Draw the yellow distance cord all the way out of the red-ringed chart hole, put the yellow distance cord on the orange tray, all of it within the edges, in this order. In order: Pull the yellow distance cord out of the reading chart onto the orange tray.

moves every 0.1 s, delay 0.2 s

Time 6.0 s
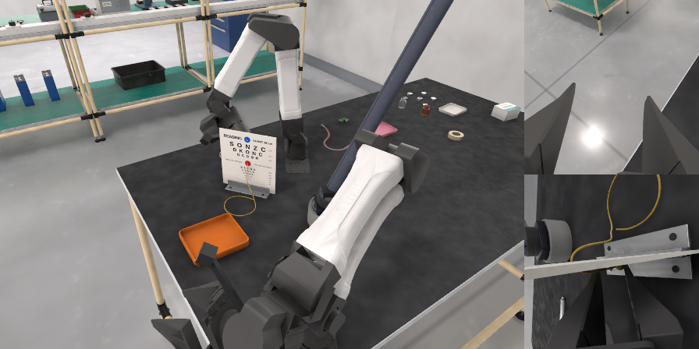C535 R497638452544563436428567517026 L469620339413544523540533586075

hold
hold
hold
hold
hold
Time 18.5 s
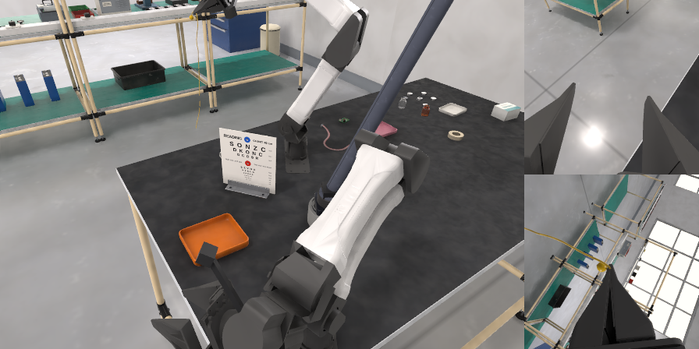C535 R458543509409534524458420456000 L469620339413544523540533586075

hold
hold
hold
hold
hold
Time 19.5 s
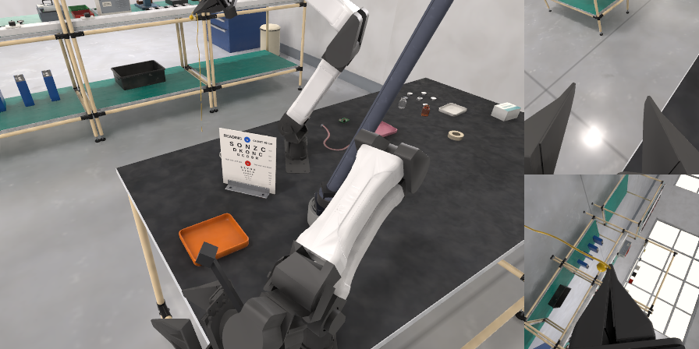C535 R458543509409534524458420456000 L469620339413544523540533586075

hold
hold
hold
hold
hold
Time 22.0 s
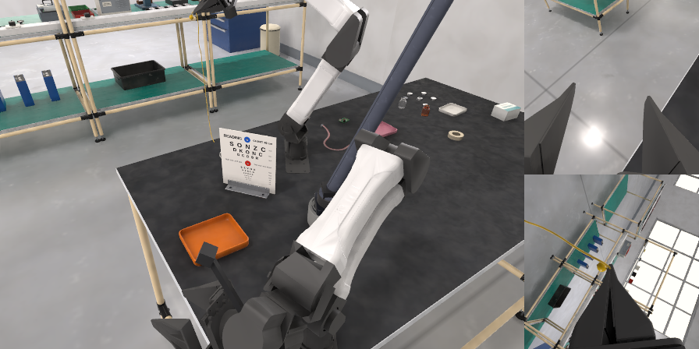C535 R458543509409534524459420456000 L469620339413544523540533586075

hold
hold
hold
hold
hold
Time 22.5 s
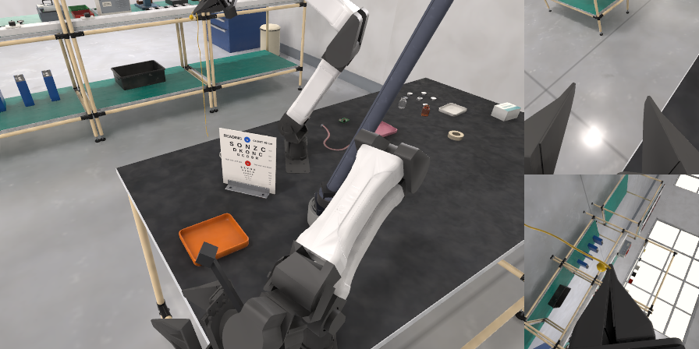C535 R458543509409534524459420456000 L469620339413544523540533586075

hold
hold
hold
hold
hold
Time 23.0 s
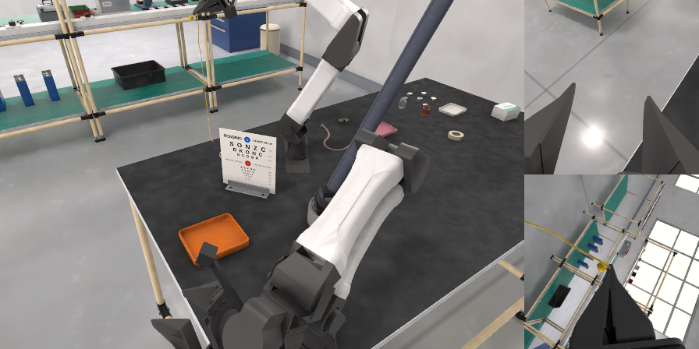C535 R458543509409534524459420456000 L469620339413544523540533586075

hold
hold
hold
hold
hold
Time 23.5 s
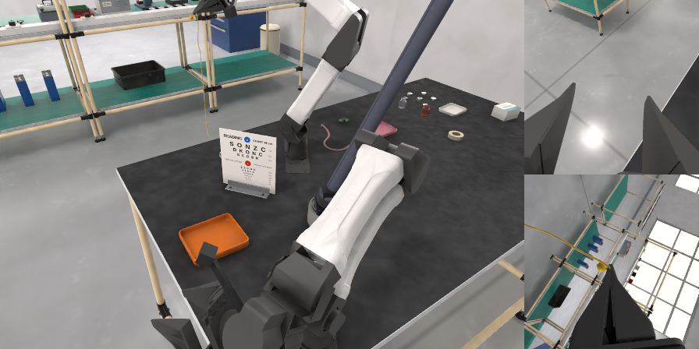C535 R458543509409534524459420456000 L469620339413544523540533586075

hold
hold
hold
hold
hold
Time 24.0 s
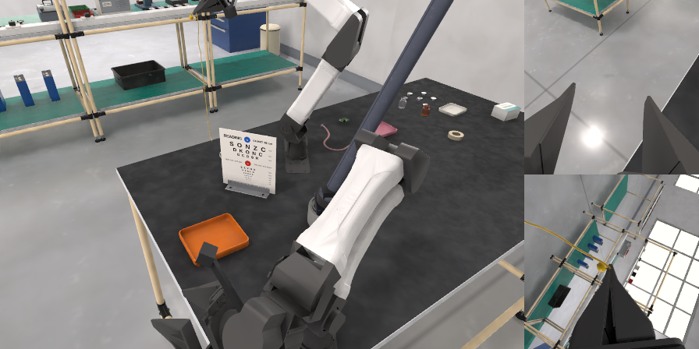C535 R458543509409534524459420456000 L469620339413544523540533586075

hold
R499497499502499501500
R500496496503497501500
R500496489505494501500
R501497482507491501500
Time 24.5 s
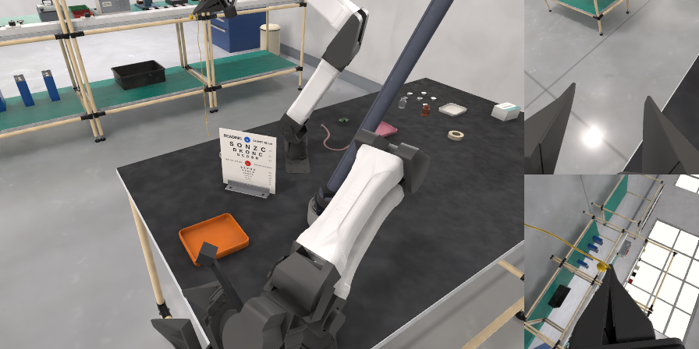C535 R458543508409534523459420455000 L469620339413544523540533586075

R501497473509487501500
R502498467510483501500
R502498459513479502500
R502499451515475502500
R503498441517470503500
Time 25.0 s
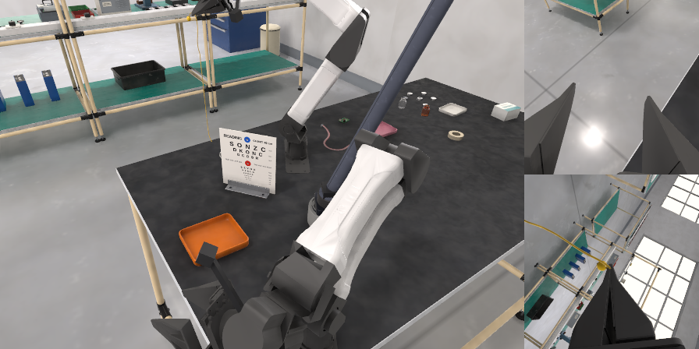C535 R458542498406532510468424443000 L469620339413544523540533586075

R504498434519467504500
R506497429521465505500
R508496426523463507500
R509495426523463509500
R509496425523464510500
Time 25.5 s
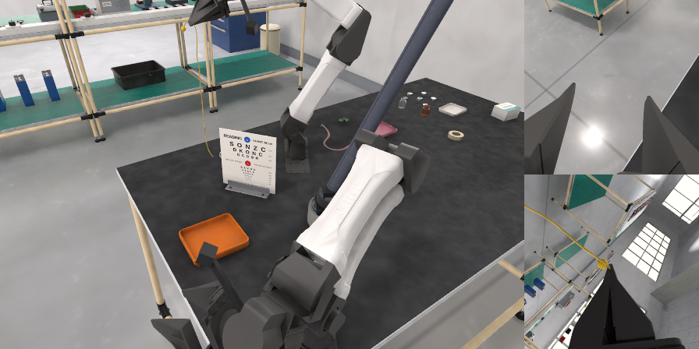C535 R461542467410531469506438421000 L469620339413544523540533586075

R510497424523465512500
R511498423522466513500
R513498423521468515500
R514498424519469516500
R515497425518471517500
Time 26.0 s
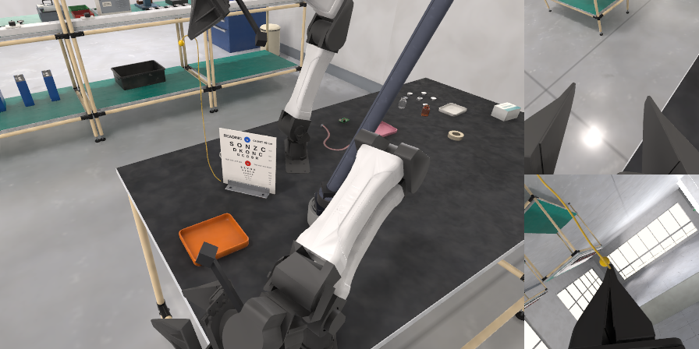C535 R467542436430534437550461423000 L469620339413544523540533586075

R515496428516474518500
R514496434514477518500
R513497442512480517500
R510497451509483516500
R509497458507486514500
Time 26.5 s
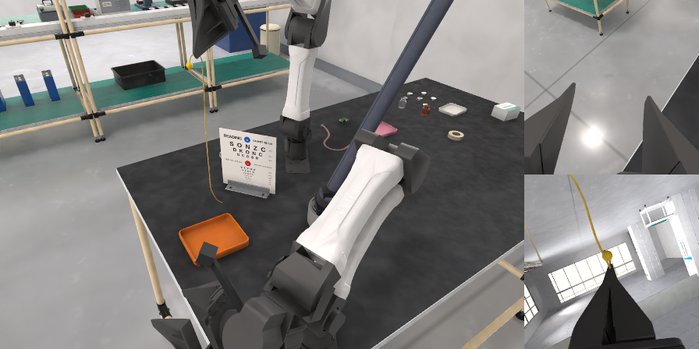C535 R474541410447535423577482438000 L469620339413544523540533586075

R508498466506489512500
R506497472504491510500
R504498479503494508500
R501499486502496507500
R500499492
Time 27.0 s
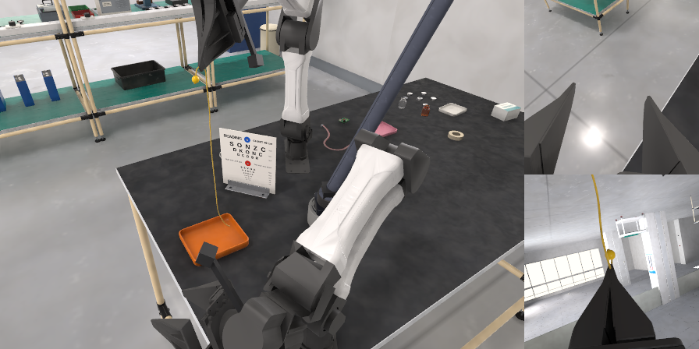C535 R478541396455535418587497451000 L469620339413544523540533586075

hold
R497497497
hold
hold
hold
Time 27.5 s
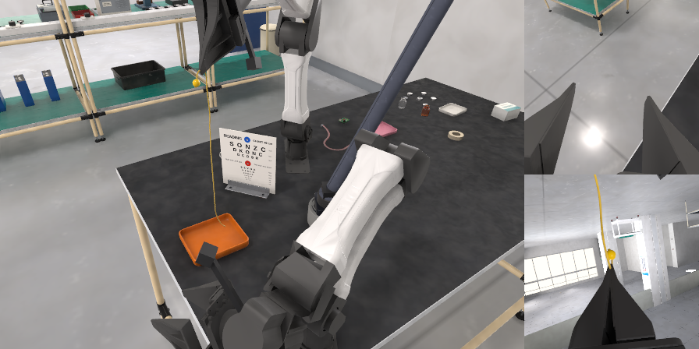C535 R479542395456535417588499453000 L469620339413544523540533586075

hold
hold
hold
hold
hold
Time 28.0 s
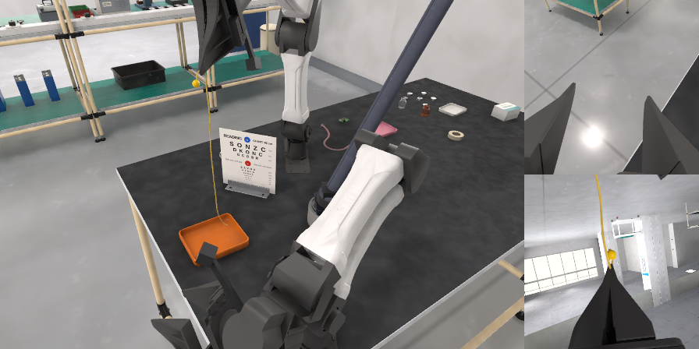C535 R478542395456535417588500453000 L469620339413544523540533586075

hold
hold
hold
hold
hold
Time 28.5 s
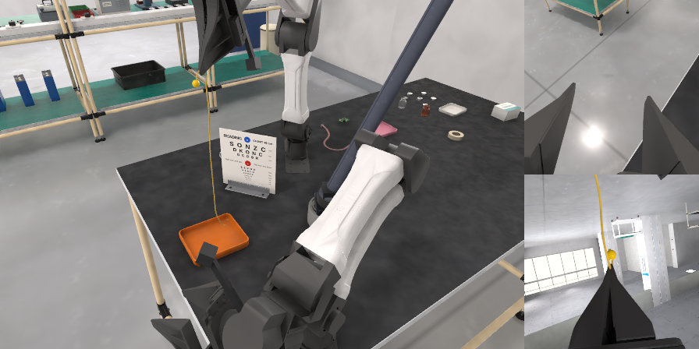C535 R478542395456535417588500453000 L469620339413544523540533586075

hold
hold
hold
hold
hold
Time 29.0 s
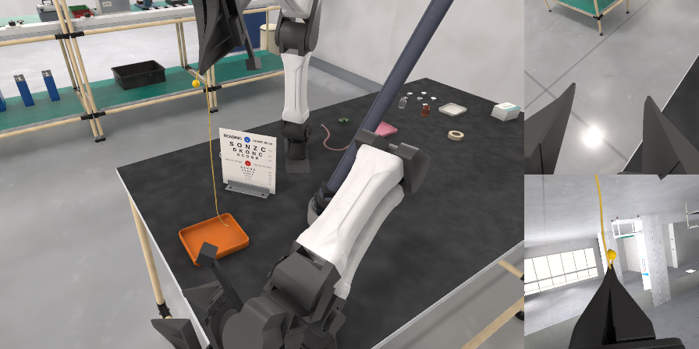C535 R478542395456535417588500453000 L469620339413544523540533586075

hold
hold
hold
hold
hold
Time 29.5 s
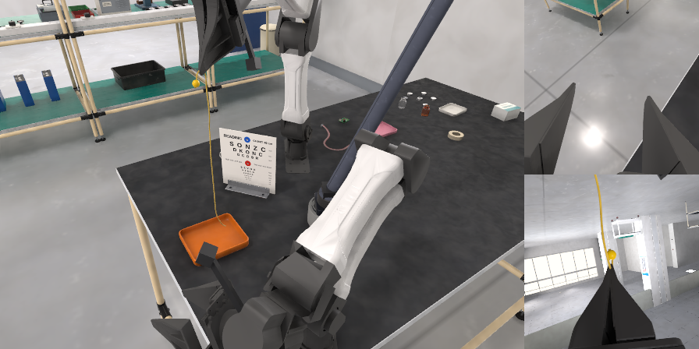C535 R478542395456535417588500453000 L469620339413544523540533586075

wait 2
R498499499500501501500
R498510499504501499500
R496524499508501497500
R486538501512501494500
R476549505515502493500
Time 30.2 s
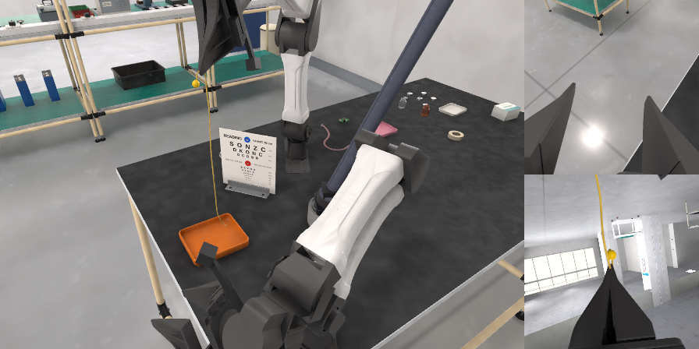C535 R478542394456535418588500453000 L469620339413544523540533586075

R472554513515501493500
R476555520514500493500
R489553524512498494500
R502547522509497495500
R516544512506497497500
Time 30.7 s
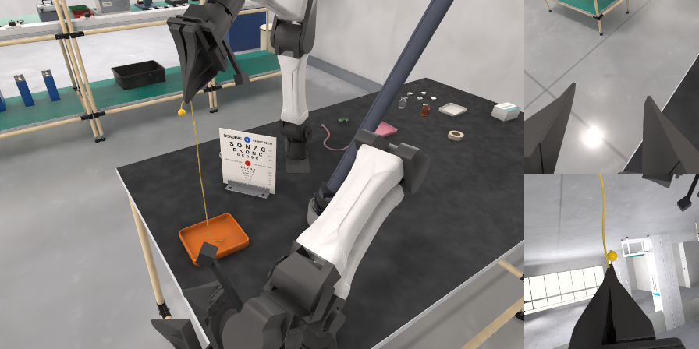C535 R469560398456552427586500449000 L469620339413544523540533586075

R522544500504497498500
R521544486503498499500
R512543476502501499500
R498541470
R486540470499503500500
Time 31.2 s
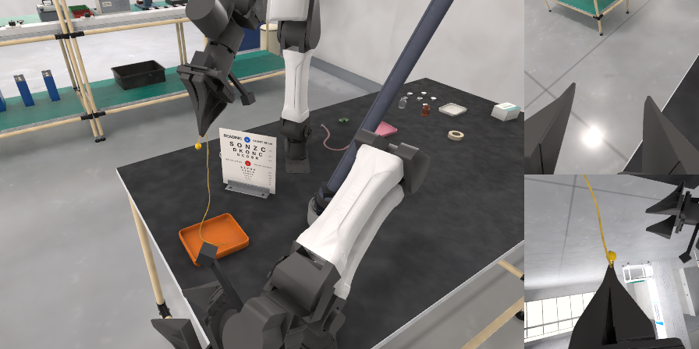C535 R476581402464565433588500453000 L469620339413544523540533586075

R475540477499503501500
R469540486498503501500
R471540500498502501500
R478541511498500501500
R492542516498498501500
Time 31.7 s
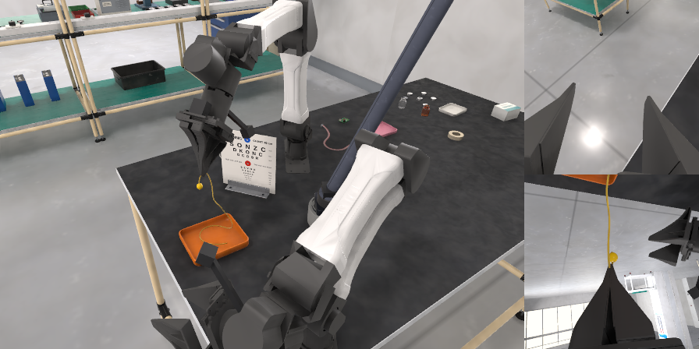C535 R472599396463568437586500449000 L469620339413544523540533586075

R504542515
R514541507497497502500
R518540497
R515538486496498503500
R508537480
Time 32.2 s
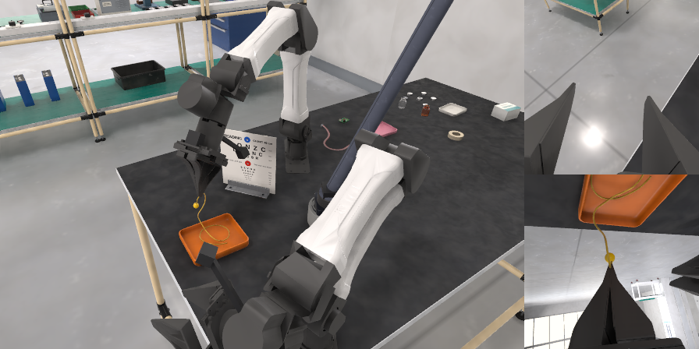C535 R472619404465572440586500449000 L469620339413544523540533586075

R499535478495502503500
R492533480496502503500
R489525483
R487518486496502502500
R490510489
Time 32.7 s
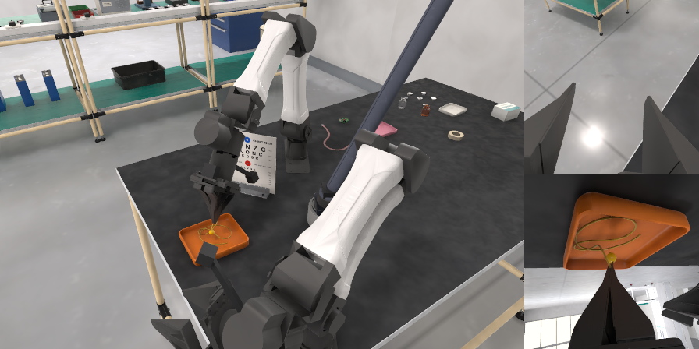C535 R476635401466572440587500451000 L469620339413544523540533586075

hold
hold
R497498496498501501500
hold
hold
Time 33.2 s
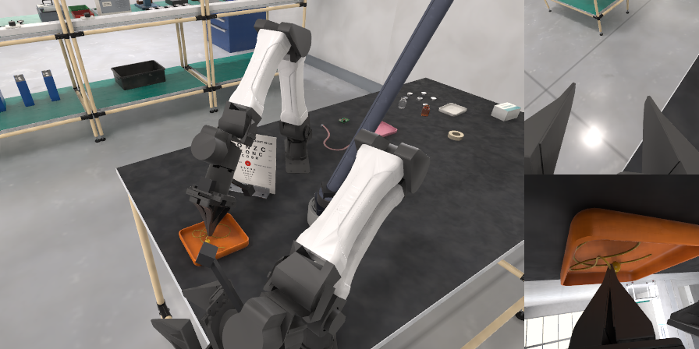C535 R474639398465571438587500451000 L469620339413544523540533586075

hold
hold
hold
hold
hold
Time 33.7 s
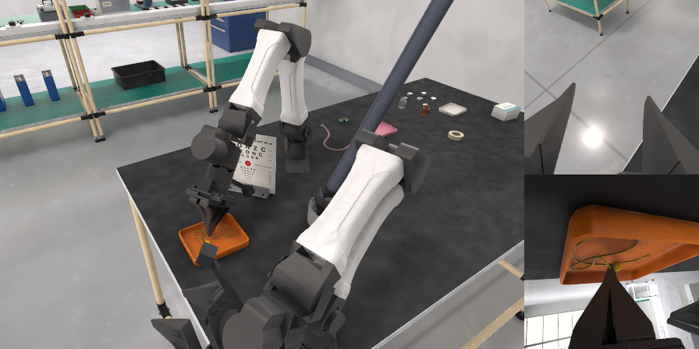C535 R474639398465570438587500451000 L469620339413544523540533586075

hold
hold
hold
hold
hold
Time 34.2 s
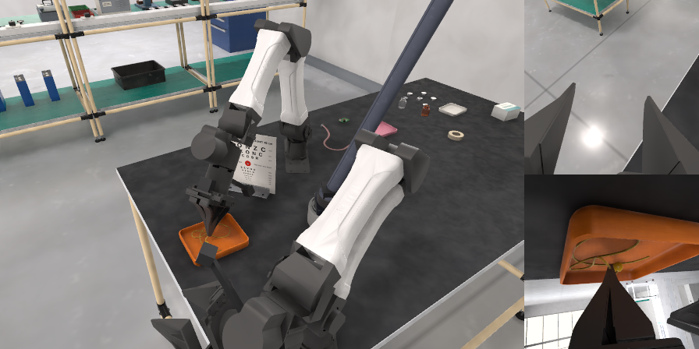C535 R474639398465570438587500451000 L469620339413544523540533586075

hold
R498500498499501500519
hold
hold
hold
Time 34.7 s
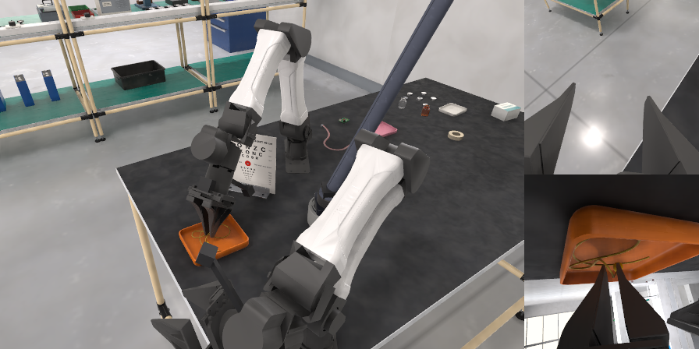C535 R474639398465570438587500451019 L469620339413544523540533586075

R498497498
R499490498
R499479499499502500500
R502463503
R505449509501503499526
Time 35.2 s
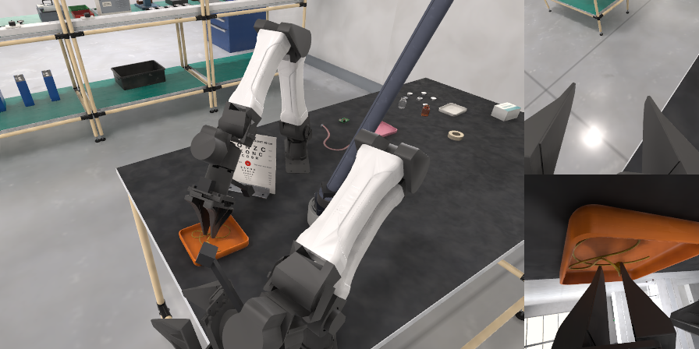C535 R473636397464569437587500451019 L469620339413544523540533586075

R510440519
R514439528504503497500
R518448534506503496500
R519460535508504495500
R516479530508503495500
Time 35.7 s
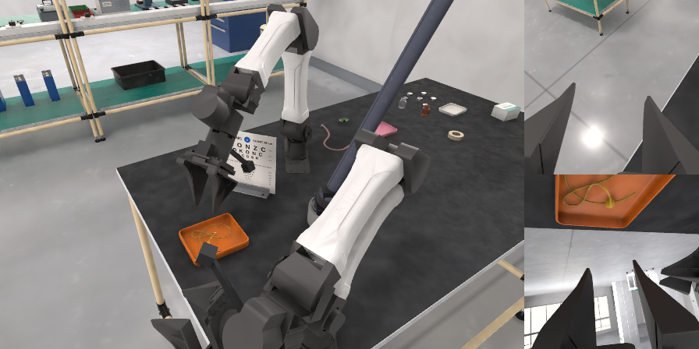C535 R475610400462565434586500449045 L469620339413544523540533586075

hold
hold
hold
hold
hold
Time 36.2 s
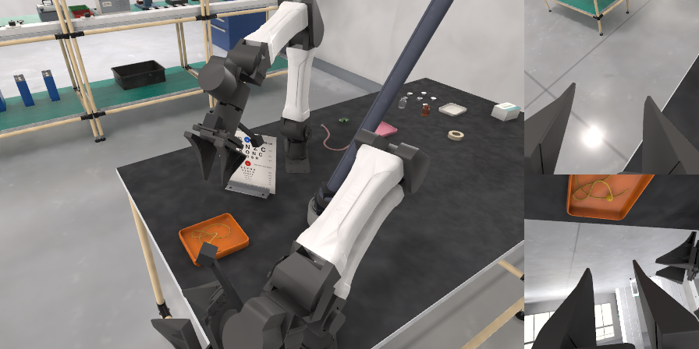C535 R479607406463570439586499448045 L469620339413544523540533586075

hold
hold
hold
hold
hold
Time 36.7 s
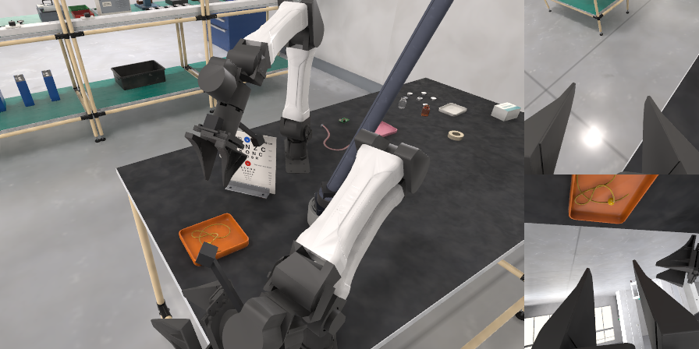C535 R479607406464571439586500448045 L469620339413544523540533586075

hold
hold
hold
hold
hold
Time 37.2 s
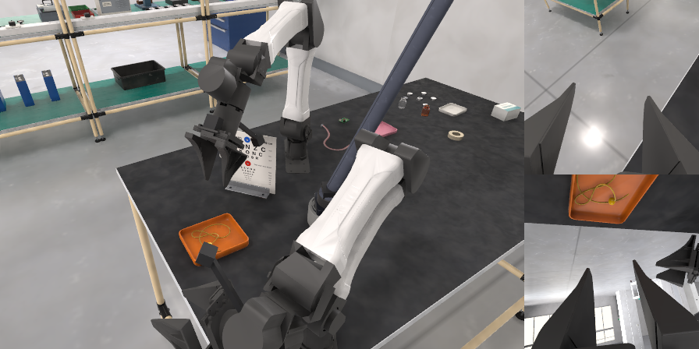C535 R479607406464571439586500448045 L469620339413544523540533586075

hold
hold
hold
hold
hold
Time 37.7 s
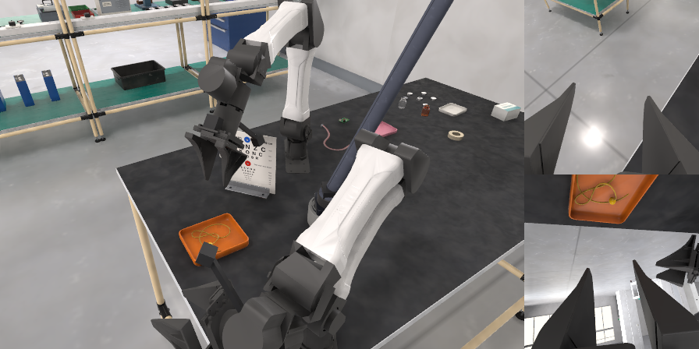C535 R479607406464571439586500448045 L469620339413544523540533586075

hold
hold
hold
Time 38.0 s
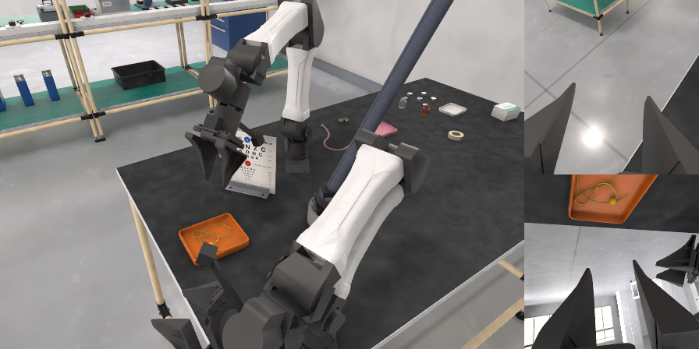C535 R479607406464571439586500448045 L469620339413544523540533586075

hold
hold
hold
hold
hold
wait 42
done
